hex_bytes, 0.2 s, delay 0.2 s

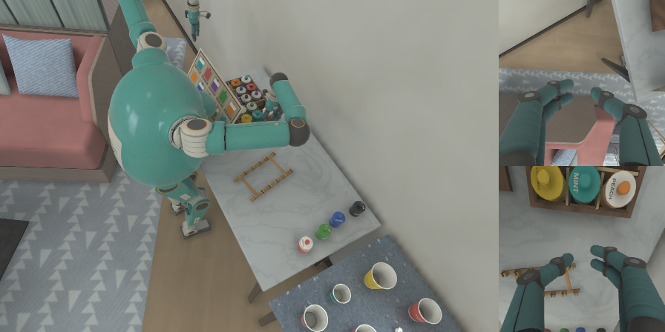R 197 1053 905, 1 100 0, 80 -1 60, 25, tips 0 -21 145, 12 21 146, -12 20 146. L -197 998 1407, -1 100 0, 1 0 -100, 25, tips 0 22 146, 12 -20 147, -12 -20 147. Base. Camera 1970, 8 85 52, 100 -9 0

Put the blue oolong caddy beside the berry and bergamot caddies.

5617818198068066A4CE5800800800800800800800800800800800800800800800CCC800800800800800800800800800800800800
